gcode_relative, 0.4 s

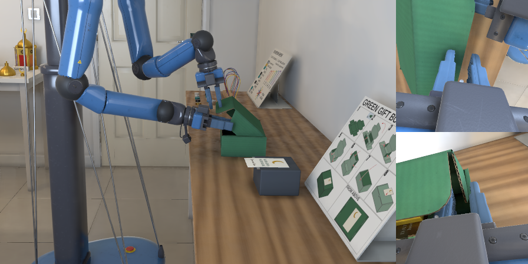R 481 -112 910, 99 1 -17, 0 -100 -4, 24. L 432 -24 959, 23 1 -97, -97 -3 -23, 22. Base. Camera 456 -1642 1304, -5 96 -27, 100 6 2

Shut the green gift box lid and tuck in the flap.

T1 G91 G1 X-44.8 Y-29.7 Z4.1
T2 G91 G1 X0.0 Y0.0 Z0.0 A0.0 B0.0 C0.0 S21.8
